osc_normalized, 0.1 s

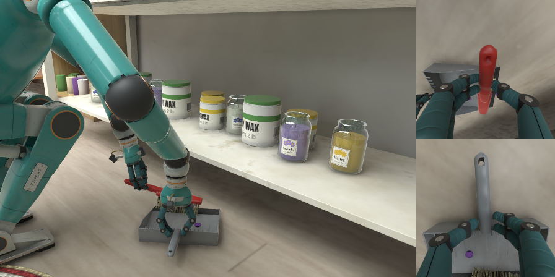R 365 -403 60, -5 -4 -100, -65 76 1, 26, tips 0 -22 146, 12 21 147, -12 21 146. L 412 -168 112, 16 -22 -96, 76 65 -2, 16, tips 0 17 145, 12 -16 146, -12 -17 147. Camera -159 -1048 628, 67 67 -32, 71 -71 2

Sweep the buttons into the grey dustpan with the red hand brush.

[0.000, 0.000, 0.000, 0.000, 0.000, 0.000, 0.59, 0.000, 0.000, 0.000, 0.000, 0.000, 0.000, 0.000, 0.000, 0.000, 0.099, 0.085, 0.000, 0.000, 0.000, 0.000, 0.98, 0.000, 0.000, 0.000, 0.000, 0.000, 0.000, 0.000, 0.000, 0.000]
